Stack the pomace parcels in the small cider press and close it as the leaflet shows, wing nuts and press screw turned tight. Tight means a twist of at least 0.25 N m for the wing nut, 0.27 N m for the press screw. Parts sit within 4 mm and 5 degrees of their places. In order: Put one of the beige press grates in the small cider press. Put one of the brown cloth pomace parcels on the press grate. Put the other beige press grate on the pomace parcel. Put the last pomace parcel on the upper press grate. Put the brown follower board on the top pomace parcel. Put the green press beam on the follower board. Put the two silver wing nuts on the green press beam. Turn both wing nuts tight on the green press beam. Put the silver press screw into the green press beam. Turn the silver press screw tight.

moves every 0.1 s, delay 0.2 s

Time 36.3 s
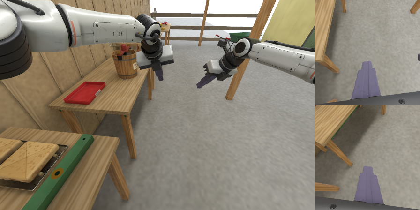C538 R553582396468581548594521528000e599528292 L504568388516582556598480502000e447507295 E500538

L498499499 B515500487
R498498499 B506500496
B502500504
R499499500 L499499499 B501500511
B503500519
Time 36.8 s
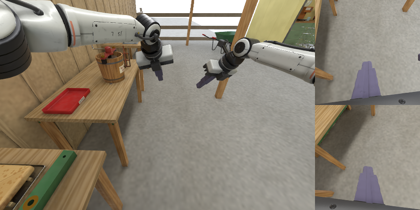C538 R553582396468581548594521528000e597528292 L504568389516581556598480502000e445507293 E500538

B505500526
R499501500 L499500500 B507500534
R499500500 L499500500 B508500541
R499500500 B508501547
R499500501 L499500500 B509501553
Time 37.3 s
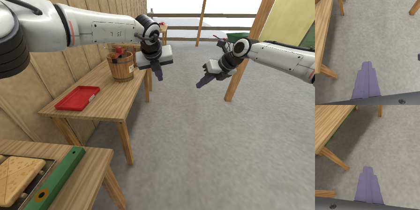C538 R553582396468581548594521528000e595528294 L503567388516581556598480502000e443506292 E500538

L499500500 B510501559
R499500500 B511500564
R499500500 B512500568
B513501573
L499500500 B513501576
